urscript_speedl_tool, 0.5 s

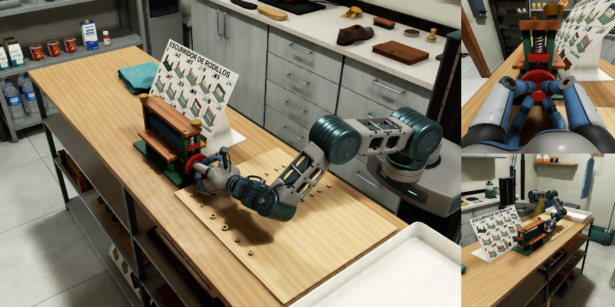R -88 813 1106, -59 23 77, 66 69 30, 23, tips 0 -19 156, 19 0 156, 0 23 157, -23 0 157. Base. Camera 875, 0 56 83, 100 0 0

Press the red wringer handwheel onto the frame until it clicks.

speedl(in_tool([0.003, -0.002, 0.014, 0.00, 0.00, 0.00]), a=5)
rq_move(242)
set_thumb([0.000, 0.000, 0.000])
set_index([0.000, 0.000, 0.000])
set_middle([0.000, 0.000, 0.000])
set_ring([0.000, 0.000, -0.002])
set_base([0.000, 0.000, 0.000])
